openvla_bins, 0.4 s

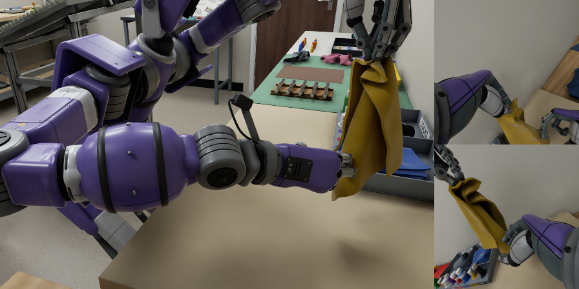R 187 24 602, 48 -2 87, 85 23 -47, 26, tips 15 27 125, 24 67 125, 6 67 126, -10 40 66. L 230 -135 513, 15 94 30, -69 -12 71, 0, tips 10 -36 125, 18 -49 125, 1 -51 125, -10 -43 56. Base. Camera 455, 0 -89 -45

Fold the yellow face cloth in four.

135 123 139 128 128 128 68 128 128 128 128 128 128 128 128 128 128 128 128 128 128 128 128 128 128 0 128 128 128 128 128 128 128 128 128 128 128 128 128 128 128
